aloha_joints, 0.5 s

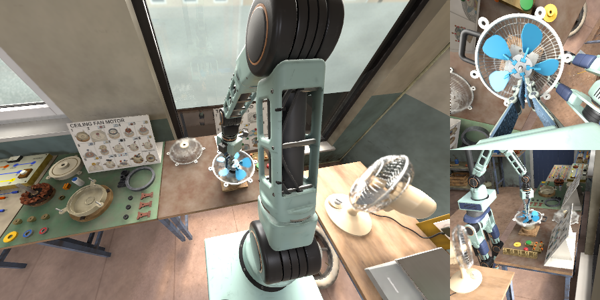R joints 1 26 5 122 -2 36 -121, 418 28 181, -6 2 -100, -81 -59 4, 3. Torso joints 455. Base. Camera -4 121 789, 65 -12 -75, -18 -98 0
[0.025, 0.458, 0.094, 2.121, -0.034, 0.621, -2.114, 0.02, 0.455, 0.000, 0.000, 0.000]

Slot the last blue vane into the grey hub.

[0.028, 0.456, 0.095, 2.114, -0.030, 0.639, -2.115, 0.12, 0.455, 0.000, 0.000, 0.000]
